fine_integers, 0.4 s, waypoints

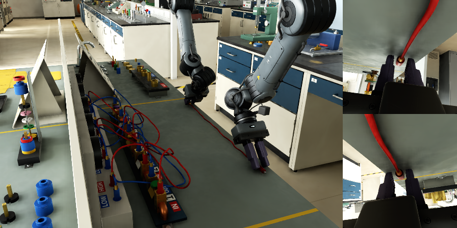R 42 -251 11, 0 -71 -70, 100 0 0, 21. L 46 307 11, 1 71 -71, -100 1 0, 21. Base. Camera 535 960 493, -29 -87 -39, -95 32 0
4211,-25054,1141,17619,17552,-7358,2148,4561,30725,1113,-17507,17644,7265,2146,0,0,0

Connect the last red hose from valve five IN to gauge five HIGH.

4200,-24999,1293,17618,17558,-7360,48,4553,30721,1315,-17509,17644,7267,46,2,13,0
